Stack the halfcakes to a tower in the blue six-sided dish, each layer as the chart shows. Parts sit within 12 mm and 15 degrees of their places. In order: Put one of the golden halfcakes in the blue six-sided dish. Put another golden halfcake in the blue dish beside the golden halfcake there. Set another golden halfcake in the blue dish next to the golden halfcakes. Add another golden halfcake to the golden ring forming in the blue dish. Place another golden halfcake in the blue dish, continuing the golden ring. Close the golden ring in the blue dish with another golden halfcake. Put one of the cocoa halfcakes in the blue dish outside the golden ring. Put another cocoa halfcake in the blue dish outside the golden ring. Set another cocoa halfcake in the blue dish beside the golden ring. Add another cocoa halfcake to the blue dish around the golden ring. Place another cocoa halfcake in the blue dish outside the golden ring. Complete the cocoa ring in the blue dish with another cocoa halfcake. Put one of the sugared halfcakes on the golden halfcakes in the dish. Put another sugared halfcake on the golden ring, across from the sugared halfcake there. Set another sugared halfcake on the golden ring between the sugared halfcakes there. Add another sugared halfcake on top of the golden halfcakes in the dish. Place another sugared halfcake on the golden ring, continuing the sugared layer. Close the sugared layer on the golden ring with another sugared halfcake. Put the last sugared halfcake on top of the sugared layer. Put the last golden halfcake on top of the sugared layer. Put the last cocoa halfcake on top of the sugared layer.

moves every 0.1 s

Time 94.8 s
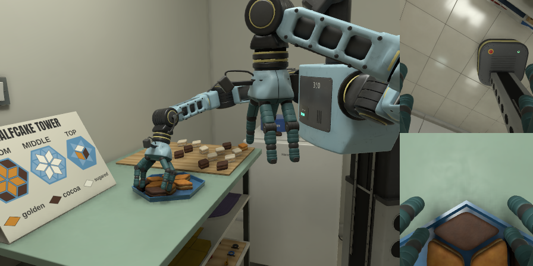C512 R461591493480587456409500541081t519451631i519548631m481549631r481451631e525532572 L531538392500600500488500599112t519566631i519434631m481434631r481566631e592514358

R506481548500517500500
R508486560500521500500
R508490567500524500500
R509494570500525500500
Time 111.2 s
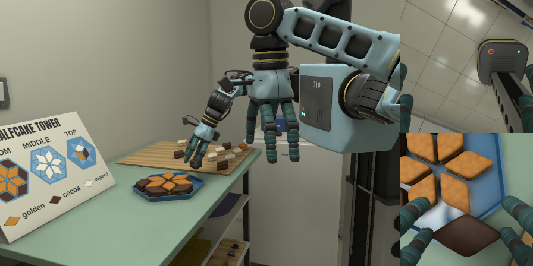C512 R490582525452588498495500600069t519457631i519543631m481544631r481456631e545524597 L531538392500600500488500599112t519566631i519434631m481434631r481566631e592514358

R497510471499493501500
R499514482
R500518492r500507500
R501522497
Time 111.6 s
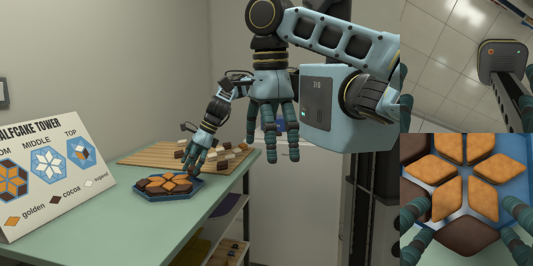C512 R489587517452588495489500599069t519457631i519543631m481544631r481456631e539526592 L531538392500600500488500599112t519566631i519434631m481434631r481566631e592514358

R501524501500499500500m500492500
R501521501e498505497
R501516501r500507501
R501510501t500494500i500506500m500499501r500500502
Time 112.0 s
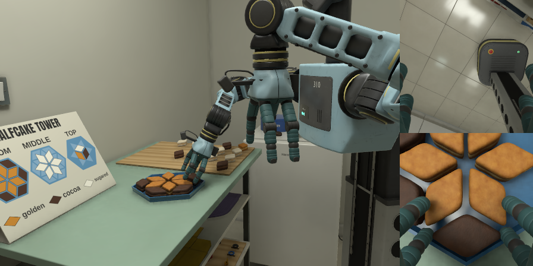C512 R489594517452588494488500599069t519457631i519543631m481544631r481456631e538528591 L531537392500600500488500599112t519566631i519434631m481434631r481566631e592514358

Rm500500501
Rm500501501r500499501
Rm500501500r500499500
Rm500501500r500499500
Rm500503500r500498500
Rm500503499r500497499
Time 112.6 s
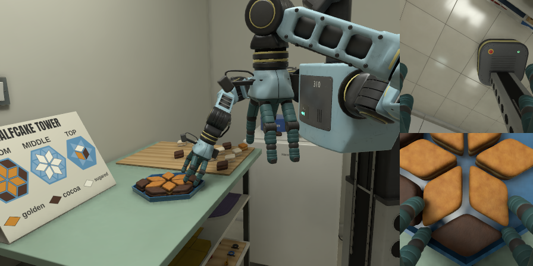C512 R489595517452588494488500599081t519451631i519548631m481547632r481453632e538529591 L531538392500600500488500599112t519566631i519434631m481434631r481566631e592514358

R501499500
hold
Rm500501500
R501498501
R501491501
R501482503
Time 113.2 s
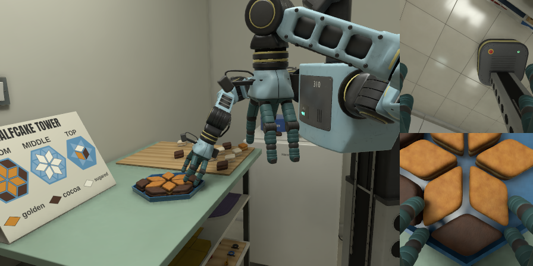C512 R489595517452588494488500599081t519451631i519548631m481549631r481451631e538528591 L531538392500600500488500599112t519566631i519434631m481434631r481566631e592514358

R499477515500503500500
R497477530500505500500
R497482549500508500500
R497486562500510500500
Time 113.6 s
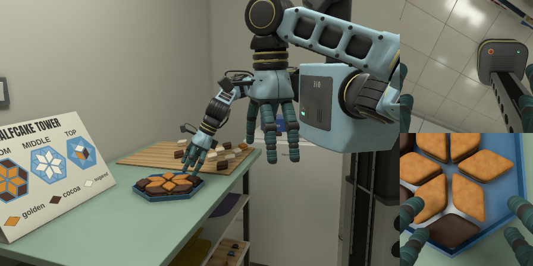C512 R488588525452588496492500600081t519451631i519548631m481549631r481451631e544526597 L531538392500600500488500599112t519566631i519434631m481434631r481566631e592514358

R499490570500511500500
R502493572500512500500
R505495573500512500500
R508496572501513500500
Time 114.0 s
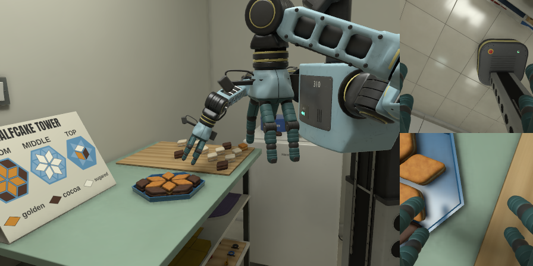C512 R489585548452588502505501600081t519451631i519548631m481549631r481451631e562524607 L531537393500600500488500599112t519566631i519434631m481434631r481566631e592514358

R511497572501513500500
R515498571501513500500
R518498571500512500500e558500509 Le499500500
R521499570501512500500
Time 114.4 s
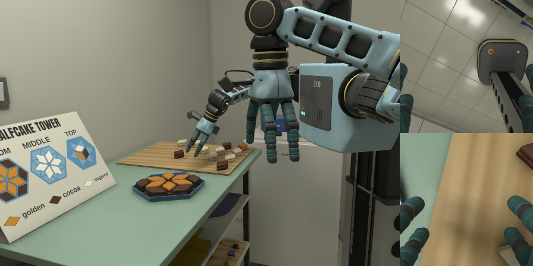C512 R494584572453588509519500598081t519451631i519548631m481549631r481451631e581523612 L531538393500600500488500599112t519566631i519434631m481434631r481566631e592514358

R524499569500512500500
R527500568501512500500
R530501567501512500500e553498494
R532501566501512500500e549498492
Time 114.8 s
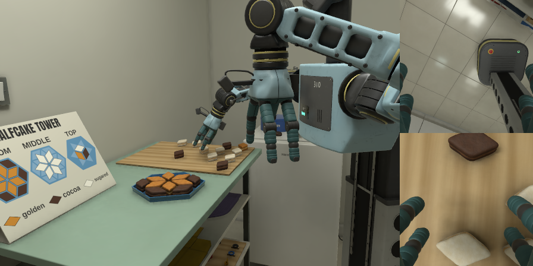C512 R503584594454588515532501595081t519451631i519548631m481549631r481451631e599523611 L531537393500600500488500599112t519566631i519434631m481434631r481566631e592514358

R535502564500512500500e547499489
R537503563500511500500e543499487
R539504562500511500500e540498486
R539505560501510500500e535498485
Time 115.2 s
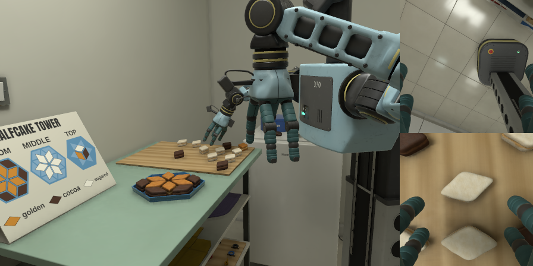C512 R515585615456588520543501590081t519451631i519548631m481549631r481451631e614523606 L531537393500600500488500599112t519566631i519434631m481434631r481566631e592514358

R536506554501509500500e528498487
R531507546501507500500e521500490
R522507535501505500500
R515506524
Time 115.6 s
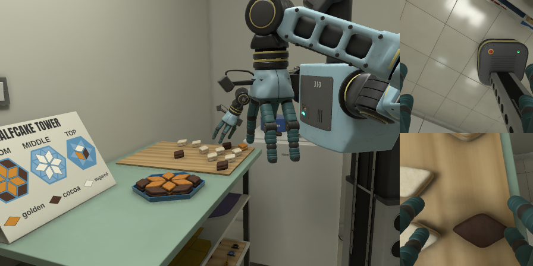C512 R526587630458587524551501586081t519451631i519548631m481549631r481451631e622522602 L531537393500600500488500599112t519566631i519434631m481434631r481566631e592514358

R508504513
R504501506500501500500
hold
hold
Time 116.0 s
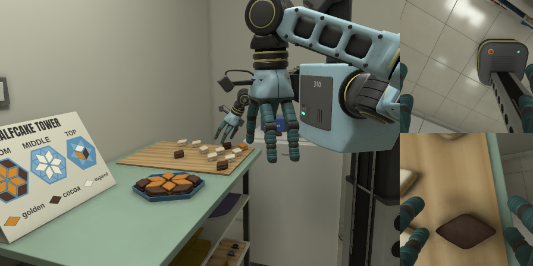C512 R528588634458587525552500585081t519451631i519548631m481549631r481451631e623522602 L531537393500600500488500599112t519566631i519434631m481434631r481566631e592514358

hold
R500507499
R500513499500501500500
R500517499
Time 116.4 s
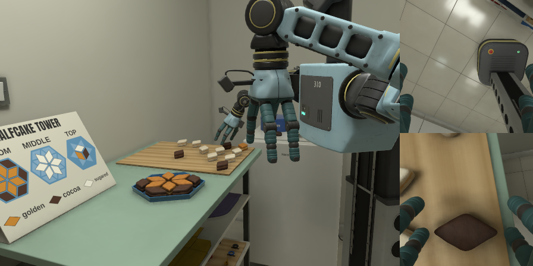C512 R528591634459587525553500585081t519451631i519548631m481549631r481451631e622522602 L531537393500600500488500599112t519566631i519434631m481434631r481566631e592514358

R500515499t500504500i500496500m500495500r500505500
R501510499
R501505500t500504500m500495500r500505500
R501502500t500501500i500499500m500498500r500502500
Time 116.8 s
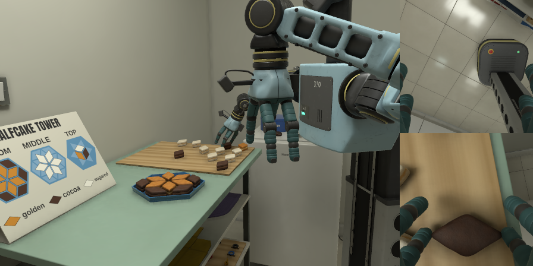C512 R528594634459587525553500585074t519455631i519545631m481546631r481454631e621522603 L531537393500600500488500599112t519566631i519434631m481434631r481566631e592514358

R501499500t500503500i500494500m500493500r500507500
R501492500t500503500
R501483500t500505500i500493500m500492500r500508500
R501478500t500500499i500501500m500498500r500502500e505499497
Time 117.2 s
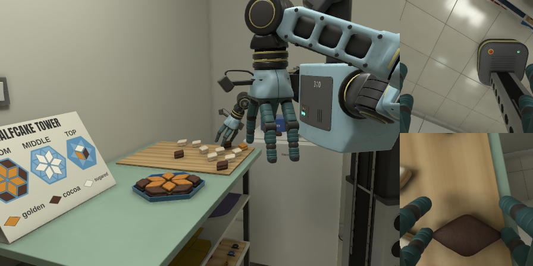C512 R528591634459587525553500585064t519459631i519539631m481544631r481456631e621522602 L531537393500600500488500599112t519566631i519434631m481434631r481566631e592514358

R501478499t500499500
R500485499t500498500m500498500
Rm500497500r500503500
R500497500
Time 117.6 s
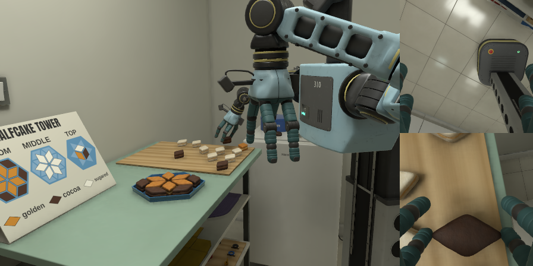C512 R527587634459587525553500585069t519457631i519542631m481545631r481455631e623522602 L531537393500600500488500599112t519566631i519434631m481434631r481566631e592514358

hold
Rm500496500r500504500
hold
R500497497500502500500
R497493491501504500500m500495500r500505500
R492490481501508500500
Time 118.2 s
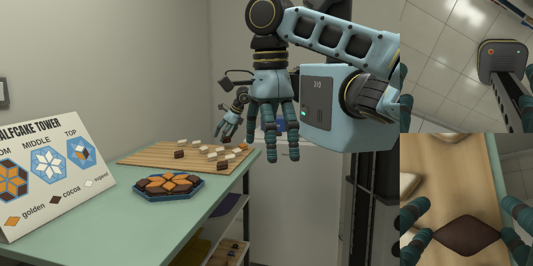C512 R527586632460587527555500583069t519457631i519542631m481544631r481456631e622522602 L531537393500600500488500599112t519566631i519434631m481434631r481566631e592514358

R486489470500513500500
R481490460500517500500r500505501e476503512
R478492452500521500500m500494501e465505516
R475493446500523500500r500506501e453505518
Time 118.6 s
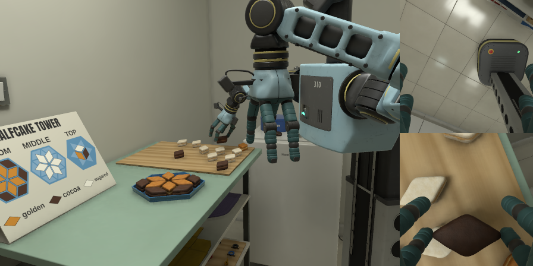C512 R520583620466588534570500571069t519457631i519542631m481544631r481456631e616522605 L531537393500600500488500599112t519566631i519434631m481434631r481566631e592514358

R474494444500524500500r500506500e441505517
R473495443500525500500m500494500
R474496443500525500500
R474497442500525500500r500506500
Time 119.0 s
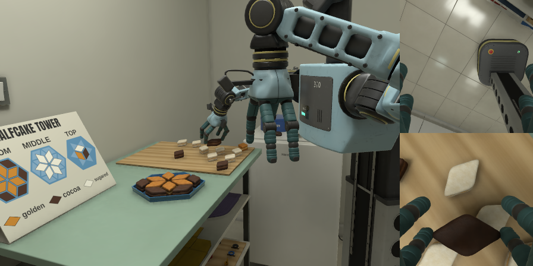C512 R511582602477588542587499549069t519457631i519542631m481544631r481456631e596523611 L531537393500600500488500599112t519566631i519434631m481434631r481566631e592514358

R475497442500525501500m500493500r500507500
R475498441500525501500
R475499441500525500500
R474500441500525500500
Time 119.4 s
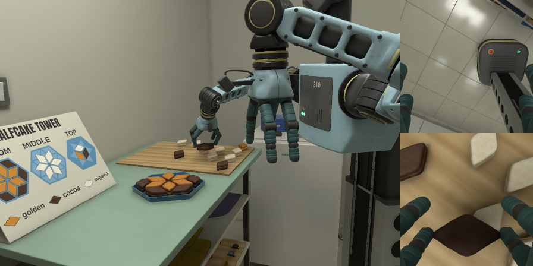C512 R502581583489587547597500523069t519457631i519542631m481544631r481456631e568524609 L531537393500600500488500599112t519566631i519434631m481434631r481566631e592514358

R474500440500524500500r500507499e424499462
R474500440500524500500m500493499e430498456
R475501440500524501500r500507499
R475502440500525501500r500508500e443498447
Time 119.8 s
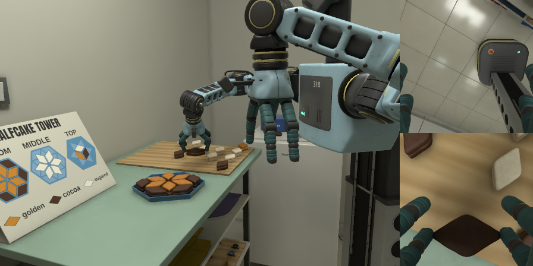C512 R493582564503587549600499495069t519457631i519542631m481544631r481456631e544523597 L531538392500600500488500599112t519566631i519434631m481434631r481566631e592514358

R475503439500524501500m500492500e448494442
R476504442500523500500e456488440 Le500499500
R478505447499521501500e464486441
R481506456499517501500
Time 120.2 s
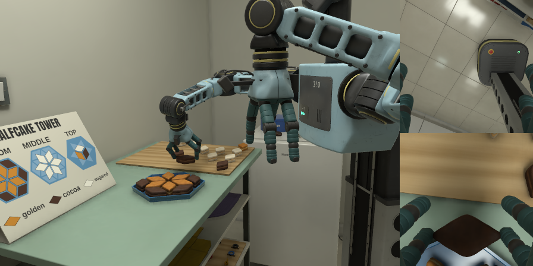C512 R484583546516587547595499469069t519457631i519542631m481544631r481456631e528521578 L531538392500600500488500599112t519566631i519434631m481434631r481566631e592513358

R485507467499513501500
R490511479499508501500
R496518490
R500522497
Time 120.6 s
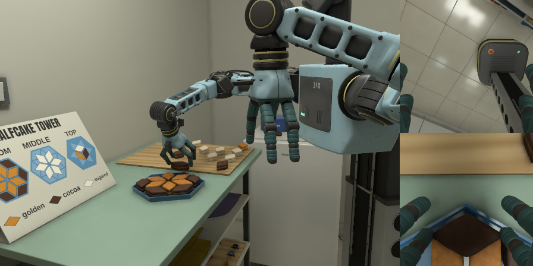C512 R481588539520587545592499460069t519457631i519542631m481544631r481456631e523521568 L531538392500600500488500599112t519566631i519434631m481434631r481566631e592514358

R501524500m500491500
R501521501r500509501
R501516501
R501510501t500494500i500507499m500498501r500502501
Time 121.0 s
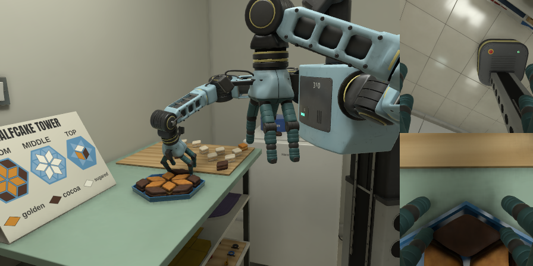C512 R481594539520587544592500460069t519457631i519542631m481543631r481456631e522525567 L531538392500600500488500599112t519566631i519434631m481434631r481566631e592514358

Rm500499501r500501501
Rm500500501r500500501
Rm500500501r500500501
Ri500501500m500501501r500499500
Rr500499500
Rm500502500r500498500
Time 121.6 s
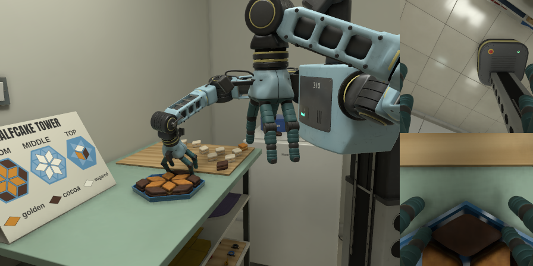C512 R481595539519588544592500461081t519451631i519549631m481547632r481454632e522525567 L531538392500600500488500599112t519566631i519434631m481434631r481566631e592514358

Rm500502499r500497499
Rm500503499
Rm500502499
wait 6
R501491501
R501482502500499500500
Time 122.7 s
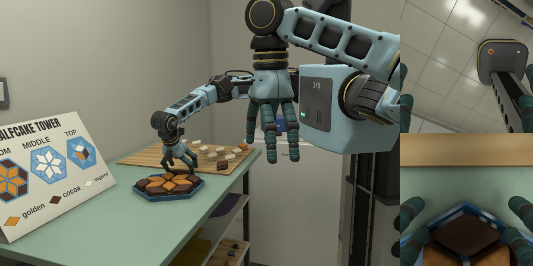C512 R481594539519588544592500461081t519451631i519549631m481549631r481451631e522525567 L531538392500600500488500599112t519566631i519434631m481434631r481566631e592514358

R500476509500495500500
R499477517500489500500
R497481526500483500500
R496486532500478500500
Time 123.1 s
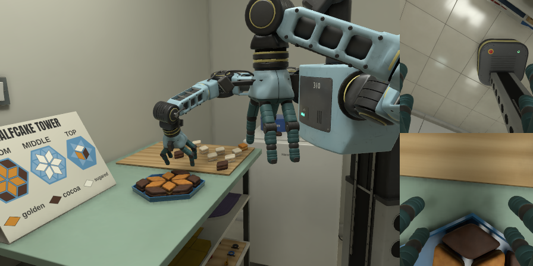C512 R480587544513588546596500473081t519451631i519549631m481549631r481451631e524521571 L531538392500600500488500599112t519566631i519434631m481434631r481566631e592514358

R495491535500476500500
R495493537500475500500
R495495537500475500500
R495496537501475500500
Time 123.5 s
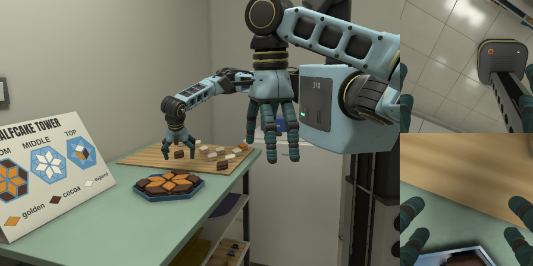C512 R478585556500588548600500501081t519451631i519549631m481549631r481451631e530519581 L531538392500600500488500599112t519566631i519434631m481434631r481566631e592514358

R495497536501474500500
R495497536500474500500
R495498536500475500500
R496499537500475501500
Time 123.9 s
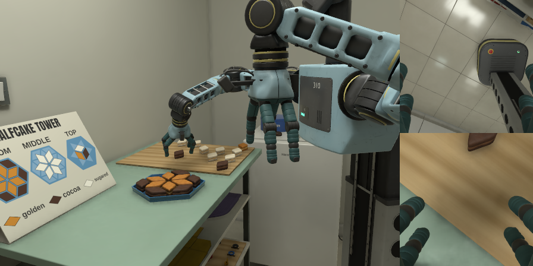C512 R476584568486588546596500529081t519451631i519549631m481549631r481451631e538518591 L531538392500600500488500599112t519566631i519434631m481434631r481566631e592514358

R496499536500475501500e530499528
R496499536500475501500
R495500536500475500500
R495501537500475500500
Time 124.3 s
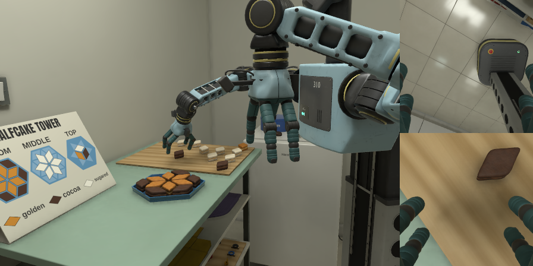C512 R474584579473588540583500555081t519451631i519549631m481549631r481451631e548518600 L531537392500600500488500599112t519566631i519434631m481434631r481566631e592514358

R495502538500474500500
R495502538500474501500
R496503539500474501500
R496504539501475501500
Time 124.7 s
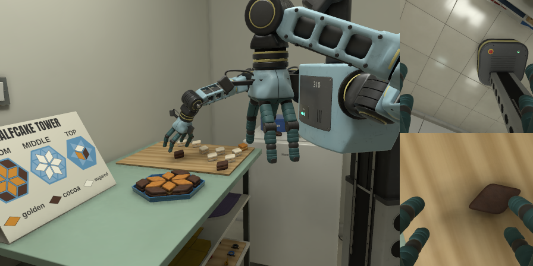C512 R473585592463588530564500577081t519451631i519549631m481549631r481451631e560521606 L531537393500600500488500599112t519566631i519434631m481434631r481566631e592514358

R496505537501478501500
R497506533501481500500
R497507527500486500500
R498507521500491500500
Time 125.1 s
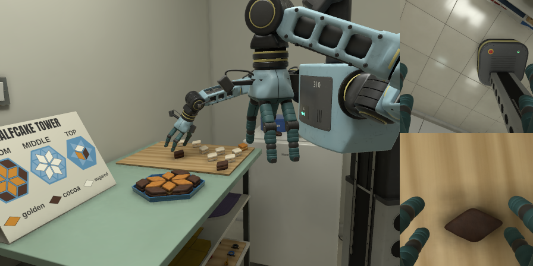C512 R472587602457588523547500588081t519451631i519549631m481549631r481451631e567523609 L531537393500600500488500599112t519566631i519434631m481434631r481566631e592514358

R499505512500495501500
R501502506
hold
hold
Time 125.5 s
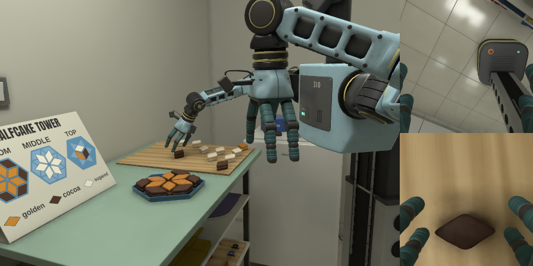C512 R471588605456587522544500590081t519451631i519549631m481549631r481451631e568523609 L531537393500600500488500599112t519566631i519434631m481434631r481566631e592514358

hold
hold
hold
R501500499
R501500498
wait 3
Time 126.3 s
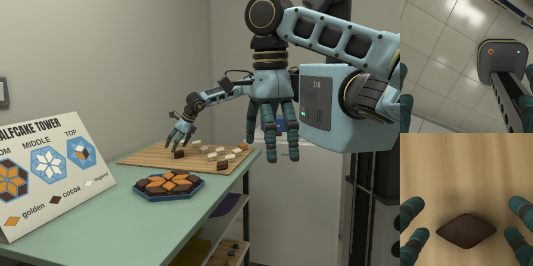C512 R471589604456587522544500590081t519451631i519549631m481549631r481451631e568523609 L531537393500600500488500599112t519566631i519434631m481434631r481566631e592514358

R500506500500498500500
R500513500500497500500
R500516500
R500514500t500505500i500494501m500495500r500505500
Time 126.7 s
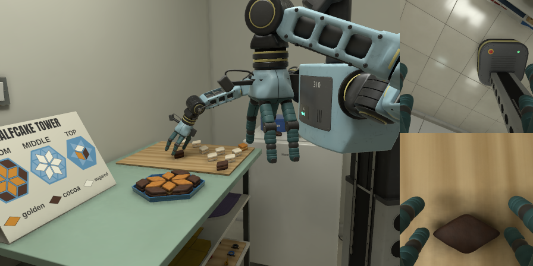C512 R471593604456587521542500591081t519451631i519549631m481549631r481451631e568524609 L531537393500600500488500599112t519566631i519434631m481434631r481566631e592514358

R501509500
Rt500505500i500495500m500495500
Ri500496500m500496500r500504500
R501499500t500503500i500494500m500493500r500507500
